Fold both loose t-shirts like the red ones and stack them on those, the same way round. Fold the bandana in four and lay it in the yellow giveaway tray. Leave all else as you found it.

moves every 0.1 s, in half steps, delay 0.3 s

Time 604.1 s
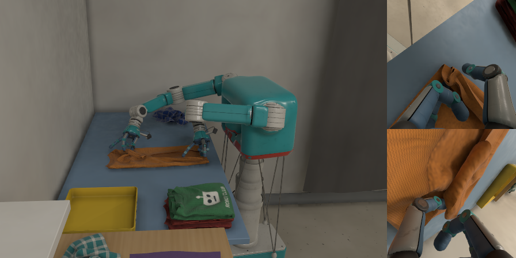C522 R430688625484567428464428441027t500484620i483500579m500525623r402500606e484644719 L523691623517572432513430429031t500531623i483500579m500486623r402500606e512623593

hold
R503494501503498503500t500499501 L501496502505500502500e499490498
R503490501506496504500t500497502 L501492502510500503500e498476490
R503488501507494506500t500496503 L500492500512500504500e498476488
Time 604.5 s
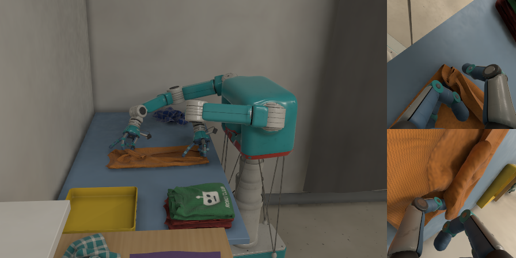C522 R430688625484567428464428441032t500484620i483500579m500530623r402500606e484644719 L523691623517572432513430429031t500531623i483500579m500486623r402500606e512623593

R505488502507494508500 L500492500514500503500e497476482
R505486502508494510500 L501492502517500504500e497480475
R504484500510492509500 L501490502517500504500e497482471
R504486500510490509500 L500494500517500506500
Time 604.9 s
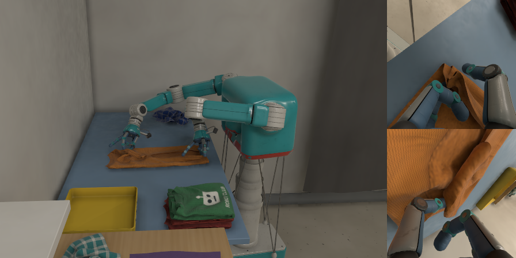C522 R430687625484570430468429437036t500481623i483500579m500530623r402500606e484642719 L523690623515577438514436425031t500531623i483500579m500486623r402500606e512619592

R504486500511490511500 L500494500517500506500
R505488502511490511500 L500494500519500505500
R507486502511488511500 L500494500521500505500
R506488500513486510500 L500496500521500505500
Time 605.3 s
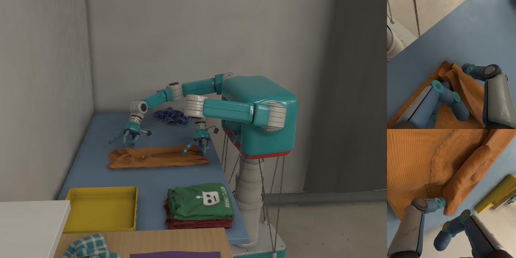C522 R431684626483574435479433429037t500480623i483500579m500530623r402500606e483638719 L523689624512586450517448416031t500531623i483500579m500486623r402500606e511615585

R504490500513486512500 L500496500521500505500
R504490500511486513500 L500496500521500505500e501510452
R506490500511484513500 L499498498524500506500
R506494498511482513500 L499500498526500507500
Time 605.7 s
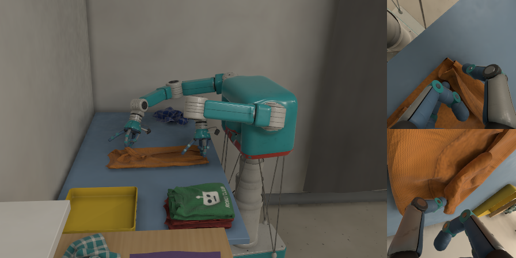C522 R432683626483578440491438422037t500480623i483500579m500530623r402500606e482635717 L522688624508593464518463409031t500531623i483500579m500486623r402500606e511613576

R506494493511480513500 L497502499526500507500
R506494489512478515500 L497502499526500507500
R508494486512476515500 L499504498526500507500
R509494484512474515500 L499504498521500505500
